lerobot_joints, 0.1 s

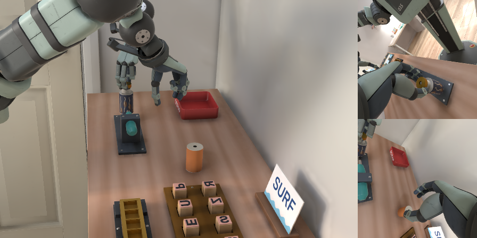R joints 145 46 48 131 54 6 -21, 455 -189 993, 0 0 -100, 98 18 0, 45, tips 13 10 104, 20 68 105, 5 68 105, -9 34 55. L joints 124 6 19 77 -30 -70 -101, 477 65 937, 0 0 -100, 73 68 0, 26, tips 13 -20 105, 20 -58 105, 5 -60 106, -8 -34 55. Torso joints 687. Base. Camera -70 -1038 1415, 50 75 -43, 84 -54 3
{"right_j1.pos": 145.4, "right_j2.pos": 46.1, "right_j3.pos": 48.4, "right_j4.pos": 130.7, "right_j5.pos": 54.5, "right_j6.pos": 6.1, "right_j7.pos": -21.1, "right_grip.pos": 56, "right_thumb_x.pos": 12.5, "right_thumb_y.pos": 10.4, "right_thumb_z.pos": 104.4, "right_index_x.pos": 19.8, "right_index_y.pos": 67.9, "right_index_z.pos": 105.1, "right_middle_x.pos": 5.1, "right_middle_y.pos": 68.5, "right_middle_z.pos": 104.9, "right_ring_x.pos": -8.7, "right_ring_y.pos": 33.7, "right_ring_z.pos": 55.4, "left_j1.pos": 123.5, "left_j2.pos": 6.1, "left_j3.pos": 19.0, "left_j4.pos": 76.8, "left_j5.pos": -29.6, "left_j6.pos": -69.8, "left_j7.pos": -101.0, "left_grip.pos": 32, "left_thumb_x.pos": 12.7, "left_thumb_y.pos": -20.3, "left_thumb_z.pos": 104.7, "left_index_x.pos": 20.0, "left_index_y.pos": -58.4, "left_index_z.pos": 105.4, "left_middle_x.pos": 5.5, "left_middle_y.pos": -59.6, "left_middle_z.pos": 105.6, "left_ring_x.pos": -8.2, "left_ring_y.pos": -33.8, "left_ring_z.pos": 55.0, "t1.pos": 687.2, "forward.pos": 0.0, "left.pos": 0.0, "turn_left.pos": 0.0}

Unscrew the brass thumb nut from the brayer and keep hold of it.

{"right_j1.pos": 145.4, "right_j2.pos": 46.1, "right_j3.pos": 48.4, "right_j4.pos": 130.7, "right_j5.pos": 54.5, "right_j6.pos": 6.1, "right_j7.pos": -21.0, "right_grip.pos": 56, "right_thumb_x.pos": 12.7, "right_thumb_y.pos": 10.3, "right_thumb_z.pos": 104.4, "right_index_x.pos": 19.7, "right_index_y.pos": 68.0, "right_index_z.pos": 105.1, "right_middle_x.pos": 5.1, "right_middle_y.pos": 67.9, "right_middle_z.pos": 104.8, "right_ring_x.pos": -8.5, "right_ring_y.pos": 33.7, "right_ring_z.pos": 55.7, "left_j1.pos": 126.8, "left_j2.pos": 9.1, "left_j3.pos": 18.6, "left_j4.pos": 83.7, "left_j5.pos": -26.3, "left_j6.pos": -59.9, "left_j7.pos": -94.5, "left_grip.pos": 10, "left_thumb_x.pos": 14.7, "left_thumb_y.pos": -43.4, "left_thumb_z.pos": 96.1, "left_index_x.pos": 18.5, "left_index_y.pos": -48.0, "left_index_z.pos": 101.9, "left_middle_x.pos": 4.9, "left_middle_y.pos": -47.3, "left_middle_z.pos": 100.6, "left_ring_x.pos": -8.2, "left_ring_y.pos": -33.8, "left_ring_z.pos": 53.0, "t1.pos": 687.3, "forward.pos": 0.0, "left.pos": 0.0, "turn_left.pos": 0.0}
